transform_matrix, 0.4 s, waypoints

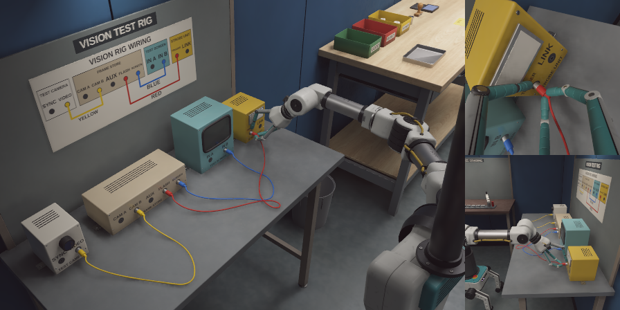R 872 -373 49, 67 9 -74, -73 -10 -68, 22, tips 0 -26 199, 7 10 197, -9 10 198. Base. Camera -141 605 1010, 61 -51 -60, -66 -75 -2
matrix: 0.129 -0.730 0.672 0.872 -0.992 -0.096 0.086 -0.373 0.002 -0.677 -0.736 0.049; gripper: 0.022; thumb: 0.000 -0.026 0.199; index: 0.007 0.010 0.197; middle: -0.009 0.010 0.198
base: 0.000 0.000 0.000

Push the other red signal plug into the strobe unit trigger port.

matrix: 0.128 -0.720 0.682 0.867 -0.992 -0.094 0.087 -0.373 0.002 -0.687 -0.726 0.044; gripper: 0.019; thumb: 0.000 -0.028 0.200; index: -0.010 0.002 0.191; middle: 0.009 0.000 0.191
